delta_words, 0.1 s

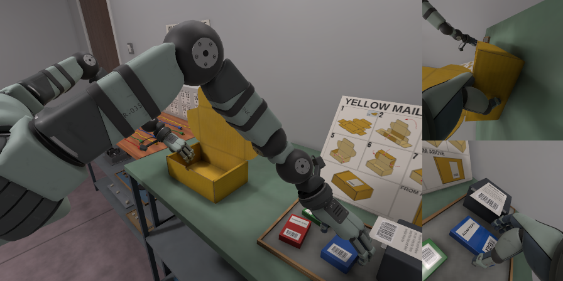R 256 418 368, 21 96 17, 62 0 -78, 72, tips 12 -3 104, 18 81 105, 4 82 105, -10 83 102. L -122 439 797, 44 88 14, -65 21 73, 3, tips 11 -34 102, 17 -49 105, 3 -50 105, -11 -52 102. Base. Camera 1317, -3 41 91, 100 6 0

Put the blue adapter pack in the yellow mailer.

R right 1 down 6 away 1 cw 1 open 1t500500500i500500500m500500500r500500500 L down 19 away 2 tipleft 1 close 3t508464475i499523488m501513494r501507498 B500500500
